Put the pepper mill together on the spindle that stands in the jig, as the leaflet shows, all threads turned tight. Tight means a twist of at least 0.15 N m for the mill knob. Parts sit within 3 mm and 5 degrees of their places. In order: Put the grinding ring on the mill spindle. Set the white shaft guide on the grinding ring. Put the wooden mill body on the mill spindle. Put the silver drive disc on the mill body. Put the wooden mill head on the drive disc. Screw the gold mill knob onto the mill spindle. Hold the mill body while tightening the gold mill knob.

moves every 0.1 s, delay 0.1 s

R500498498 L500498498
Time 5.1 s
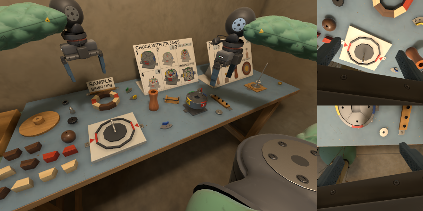C539 R571575381500600500580500560110e675544313 L433568377500600500580500560110e352533282 E463539

B500498498
R500498499 B500493492
L501499499 B501486484
B502479477
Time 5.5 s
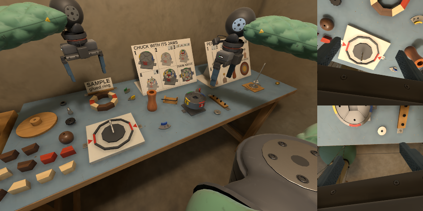C539 R572575382500600500580500560110e676544313 L433567377500600500580500560110e353533283 E463539

B502472469
B501466462
B501461456
B502457451
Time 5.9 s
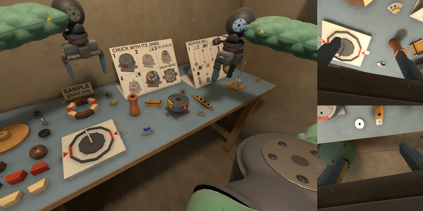C539 R572575381500600500580500560110e672544314 L434568377500600499580500560110e350532278 E463539

B502453447
B501450444
B501448442
B501449443
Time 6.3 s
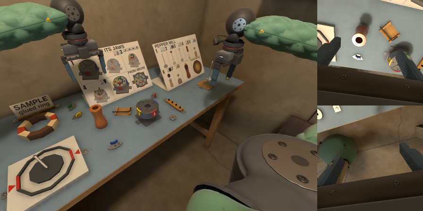C539 R572575381500600500580500560110e676544312 L433568377500600499580500560110e353532282 E463539

B501451444
B501453446
B502456451
B502459454
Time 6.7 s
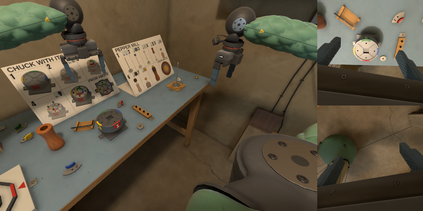C539 R571575381500600500580500560110e675544313 L433568377500600500580500560110e351533281 E463539

B501466461
B501471467
B501478475
B501485483
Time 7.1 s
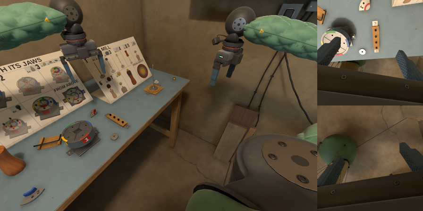C540 R571575381500600500580500560110e674544312 L432568376500600499580501560110e350532281 E463539

B501492491
hold
hold
hold
